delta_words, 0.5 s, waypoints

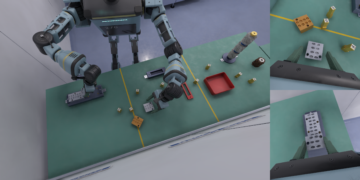R -370 769 318, -52 84 -16, -30 0 95, 55. L 59 810 222, -57 80 -18, -31 -1 95, 78. Base. Camera 1647, -5 92 38, 100 5 0

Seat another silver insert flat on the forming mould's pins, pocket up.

R left 1 down 20 away 1 tipaway 0 close 10 L left 3 down 10 near 1 B500500500
